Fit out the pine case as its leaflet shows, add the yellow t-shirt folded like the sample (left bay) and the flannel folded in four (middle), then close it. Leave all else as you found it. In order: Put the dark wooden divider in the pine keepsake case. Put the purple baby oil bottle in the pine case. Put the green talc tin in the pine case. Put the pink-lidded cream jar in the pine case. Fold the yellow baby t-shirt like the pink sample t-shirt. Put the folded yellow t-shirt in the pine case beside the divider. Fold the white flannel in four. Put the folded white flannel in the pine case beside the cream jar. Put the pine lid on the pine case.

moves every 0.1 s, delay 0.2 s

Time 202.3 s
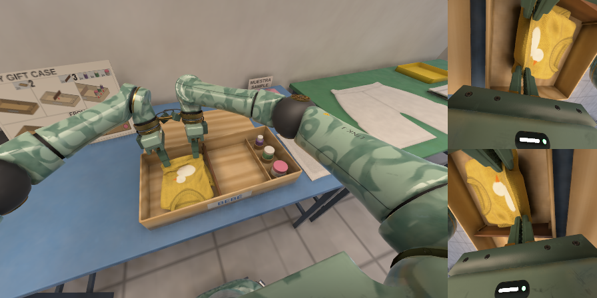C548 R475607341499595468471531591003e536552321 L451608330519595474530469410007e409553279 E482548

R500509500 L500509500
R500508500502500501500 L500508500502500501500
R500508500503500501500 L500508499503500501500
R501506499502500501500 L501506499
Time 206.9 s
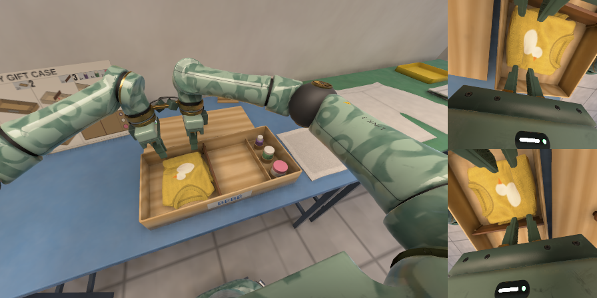C548 R474595343492599489470508595018e545545324 L450596332512599495531492405019e402549276 E482548

hold
B501496499
B502489498
B503481496
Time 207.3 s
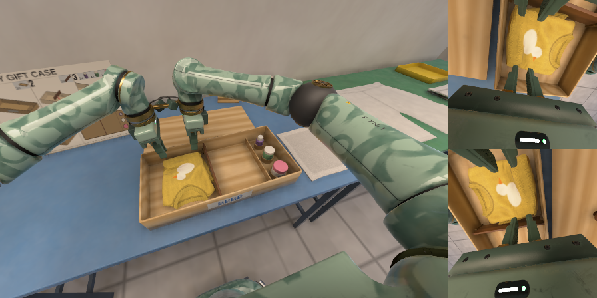C548 R474595343493599489470509595018e545545323 L450596332513599495531491405019e402549276 E482548

B504474495
R501499500 L502499500 B506467494
B507461492
B507454491
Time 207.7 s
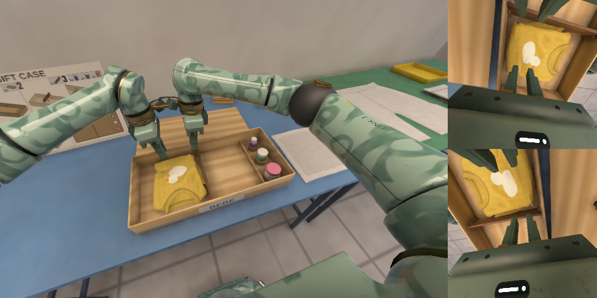C548 R474595343493599489470509595018e546545323 L450596332513599495531491405019e402549276 E482548

B508448490
B509443489
B510440487
B511436487
